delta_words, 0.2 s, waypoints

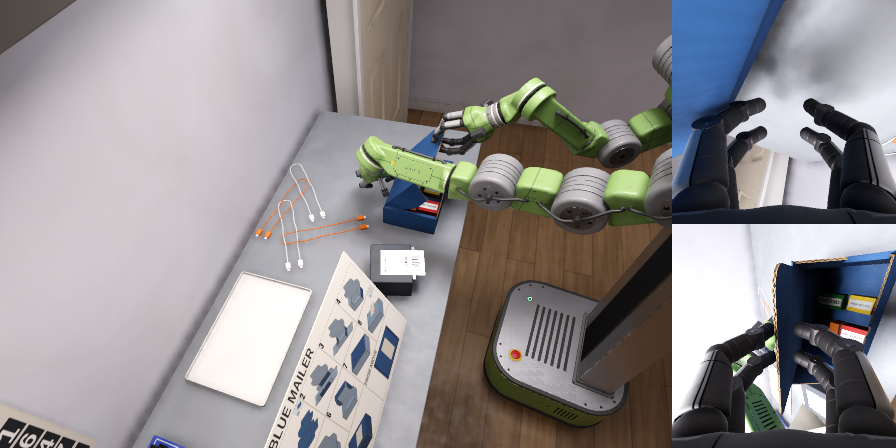R 214 796 884, -72 64 26, 60 77 -22, 18, tips 18 -16 147, 18 18 147, -18 18 146, -18 -17 147. L 41 974 929, 4 86 51, -97 17 -20, 40, tips 19 28 147, 18 -27 146, -18 -28 146, -18 28 146. Base. Camera 1036, -7 79 61, 100 9 0

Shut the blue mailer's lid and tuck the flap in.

R right 0 close 10t500506500i500495500m500496500r500506500 L right 0 tipaway 0 open 2i500499500m500500500r500500500 B500500500
